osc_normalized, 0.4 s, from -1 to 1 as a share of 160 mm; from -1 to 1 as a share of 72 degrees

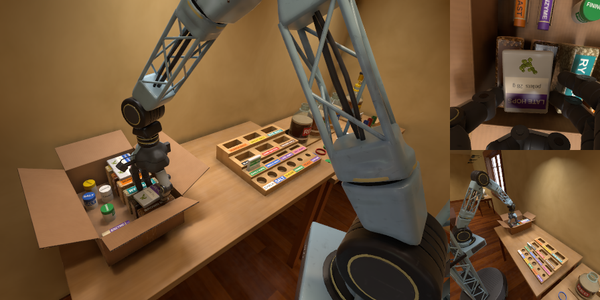R 645 -113 132, -1 0 -100, 93 -36 -1, 61, tips 0 -41 176, 30 53 178, 0 43 178, -30 -25 119. Base. Camera 231 338 667, 32 -78 -54, -91 -40 5

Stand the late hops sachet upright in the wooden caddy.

[0.077, 0.135, 0.180, 0.010, -0.003, 0.400, 0.41, 0.000, 0.000, 0.000, 0.000, 0.000, 0.000, 0.000, -0.006, -0.003, 0.000, 0.000, 0.000, 0.000, 0.000, 0.000]
